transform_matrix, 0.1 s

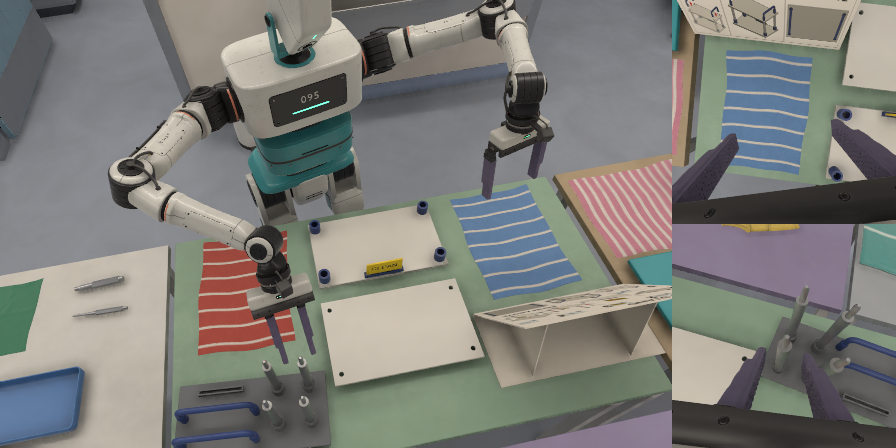R 648 -259 183, 57 -6 -82, -10 -99 0, 50. L 506 372 257, 17 1 -99, 2 -100 0, 128. Base. Camera 1022 -284 1142, -55 20 -81, 41 91 -5
right matrix: 0.816 -0.101 0.569 0.648 -0.082 -0.995 -0.058 -0.259 0.572 0.000 -0.820 0.183; gripper: 0.050
left matrix: 0.985 0.024 0.172 0.506 0.023 -1.000 0.007 0.372 0.172 -0.003 -0.985 0.257; gripper: 0.128
base: 0.000 0.000 0.000

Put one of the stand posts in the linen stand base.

right matrix: 0.816 -0.101 0.569 0.656 -0.083 -0.995 -0.058 -0.260 0.572 0.000 -0.820 0.171; gripper: 0.034
